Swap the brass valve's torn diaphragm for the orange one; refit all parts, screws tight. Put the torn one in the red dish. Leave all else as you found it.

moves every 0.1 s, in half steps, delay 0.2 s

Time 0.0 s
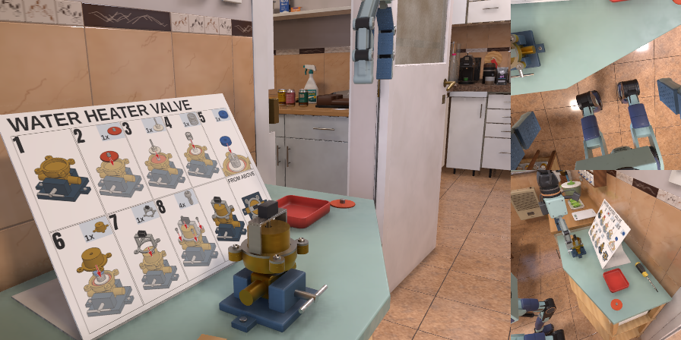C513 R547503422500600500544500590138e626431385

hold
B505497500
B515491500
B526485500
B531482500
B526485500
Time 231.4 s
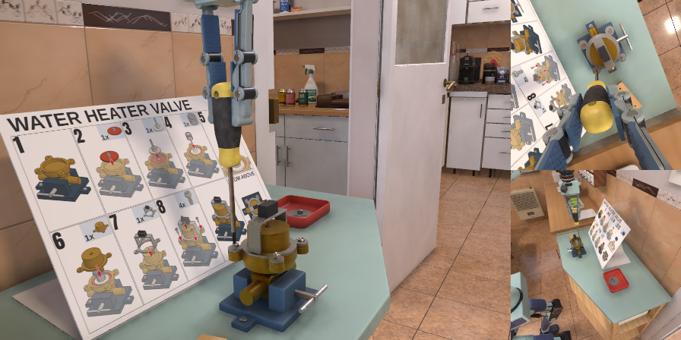C513 R494507385499600500574500432031e581443392

R498500499500386500500
R498500499500384500500
R499500497500382500500
R499500497500382500500
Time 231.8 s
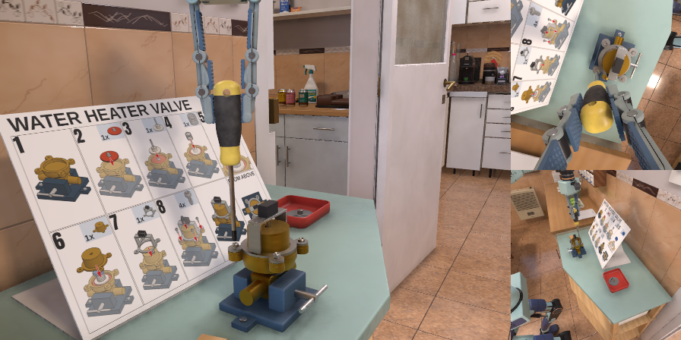C513 R493507385500600500599500511031e581444395

R499500497500384500500
R501500498500386500500e495506522
R501500498500384500500
R503500499500384500500
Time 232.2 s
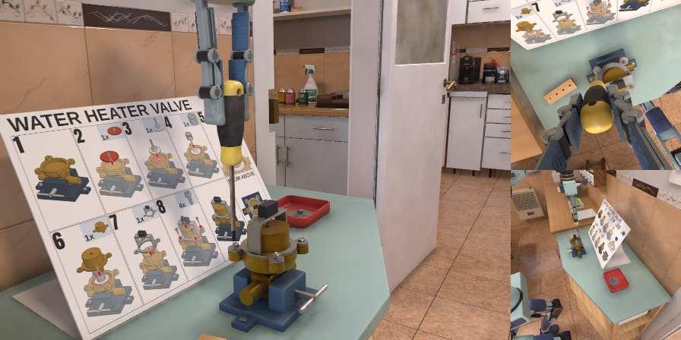C513 R493507385499600500553500585031e580445398

R503500497500384500500
R503500499500382500500
R503500499501384498500
R502500501500384500500
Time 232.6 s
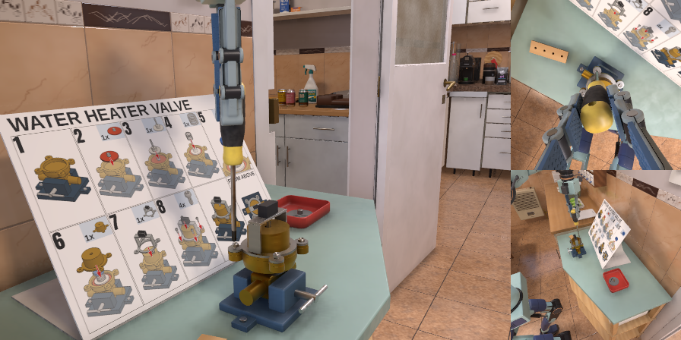C513 R494507384499600500466500594031e579445402

R500500500500384500500
R502500501500384500500e493508525
R502500501500384500500
R504500502500382500500
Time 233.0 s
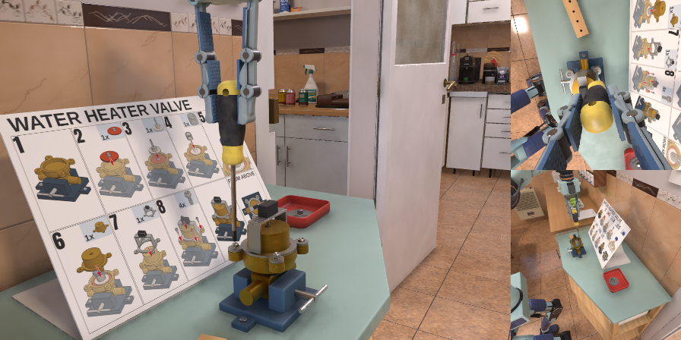C513 R494507384500600500406500533031e578447406

R502500501500392500500
R500500500500432500500
R499500502500476500500
hold
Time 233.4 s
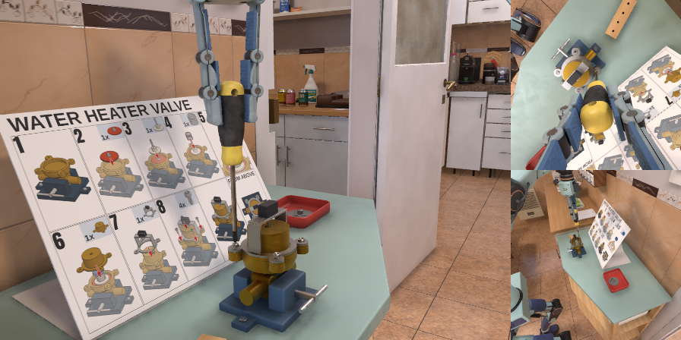C513 R494507385500600500412500453031e577449411

hold
R500500500498462499500
R500502500498432499500
R499510502500456500500
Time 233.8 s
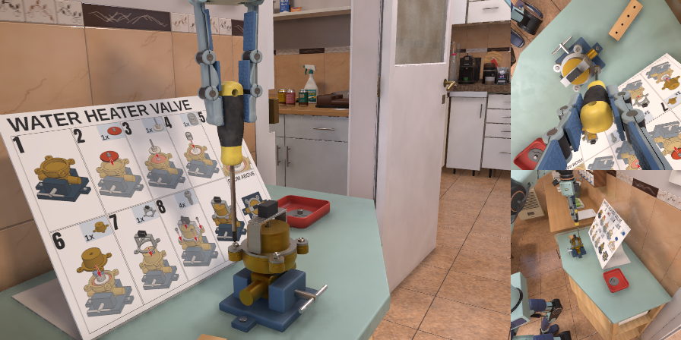C513 R494507385500600500416500446031e577449412

R502514501500504500500
R501508498500554500500
R499508497500594500500e504494486
R497508497501614498500
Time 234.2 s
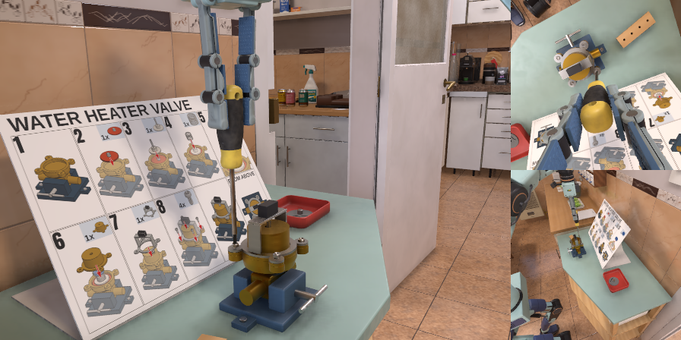C513 R494508385499600500427499432031e577450413

R497508497501616498500
R499508497500616500500
R498508499500616500500
R496508498500616500500
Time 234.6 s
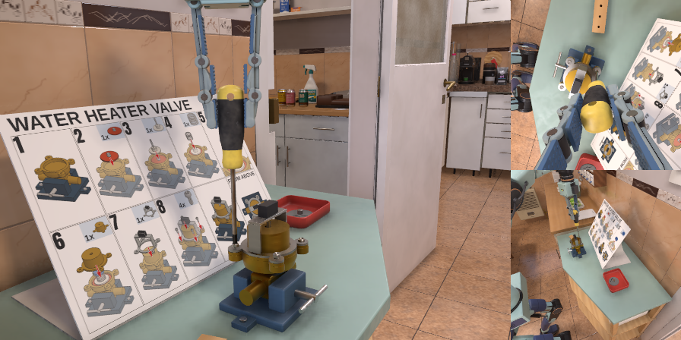C513 R494508384500600500400500508031e578448409

R496508500499616497500
R497508501500618500500
R498508499500614500500
R498508499501614498500
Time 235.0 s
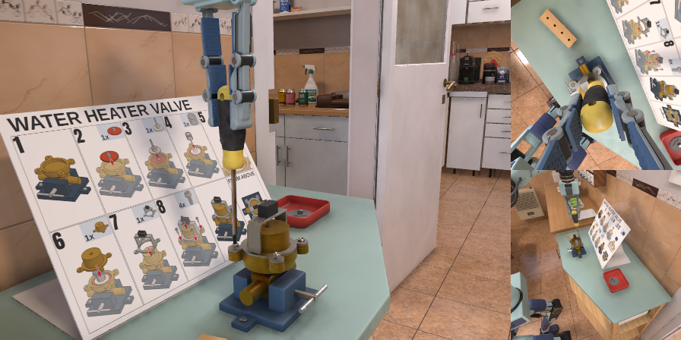C513 R494508385500600499442500582031e579446404

R497508501501616498500e499498488
R499508502500614500500
R499508502500616500500
R499508502500614500500
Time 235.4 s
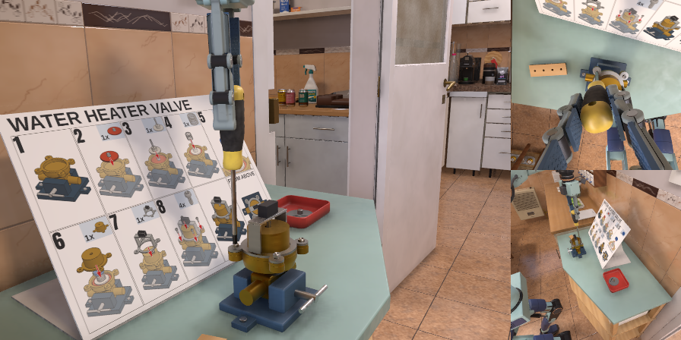C513 R493508385500600500525500597031e579445401

R499508502501616498500
R499508502500616500500
R502508501500616500500
R502508501500614500500
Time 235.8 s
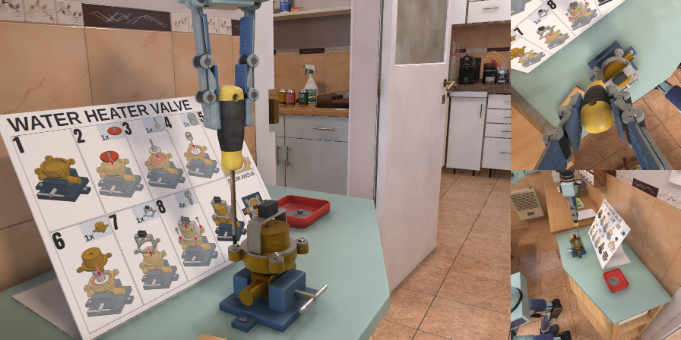C513 R493508385500600500590500544031e580444397

R500508500500614500500
R501508498501616498500
R501506498500610500500
R503498499500566500500
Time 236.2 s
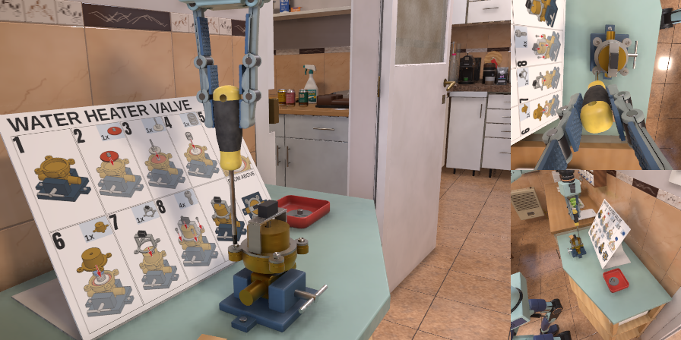C513 R494509386500600500592500460031e581443394

R500490500498516499500
R498490499498456499500
R497496501500408500500e494504519
R497500501500386500500
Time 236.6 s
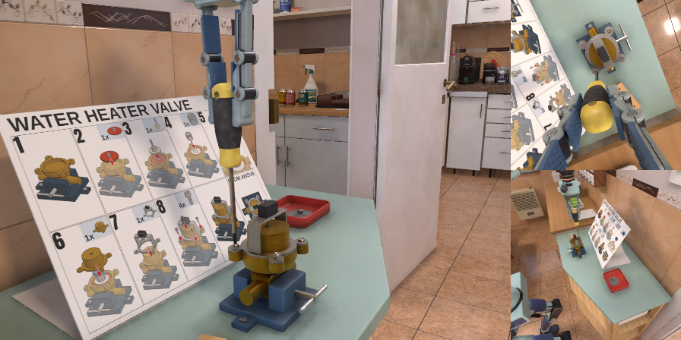C513 R494507385500600499574500433031e581443391

R497498501500382500500
R499498497500384500500
R499500497500384500500
R498500499500384500500
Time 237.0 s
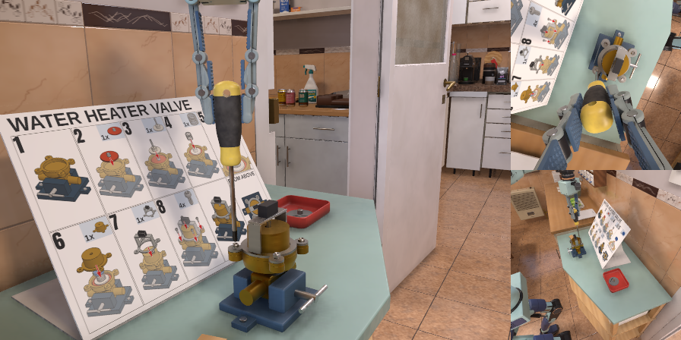C513 R493507385500600500599500511031e580444395

R499500497498382499500
R501500498498382499500
R501500498500384500500
R501500498500382500500
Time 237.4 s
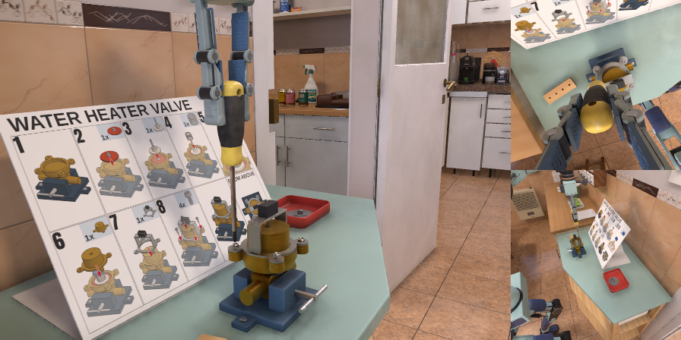C513 R493507385500600500553500585031e579445398

R503500499500382500500e498506523
R503500499498384499500
R503500499498382499500
R501500498500382500500
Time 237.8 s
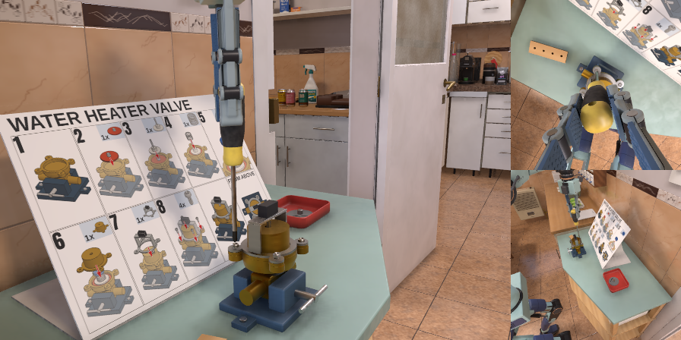C513 R494507384500600500467500595031e579446402

R503500499499384502500
R504500502500382500500
R504500502500382500500
R502500501498384499500
